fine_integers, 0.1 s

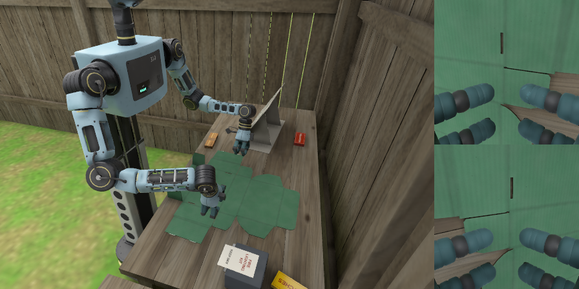R 450 -141 90, -2 38 -92, -3 92 38, 20, tips 19 -18 109, 19 18 109, -19 18 109, -19 -18 109. L 440 192 89, 1 -38 -92, -3 92 -38, 20, tips 19 18 109, 19 -18 109, -19 -18 109, -19 18 109. Base. Camera 715 -742 808, -32 76 -56, 92 39 -1
45008,-14094,9040,501,-30668,-6078,2025,1861,-1830,10898,1857,1814,10910,-1857,1810,10914,-1857,-1778,10927,43983,19236,8927,468,-30811,6112,1954,1860,1797,10903,1857,-1777,10902,-1857,-1778,10902,-1857,1842,10913,0,0,0

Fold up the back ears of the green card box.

47411,-14997,9166,489,-30763,-5992,2068,1861,-1815,10890,1857,1835,10918,-1857,1831,10922,-1857,-1768,10936,46453,20356,9027,447,-30905,5994,1935,1861,1810,10911,1857,-1761,10937,-1857,-1761,10937,-1857,1816,10899,4,-3,0
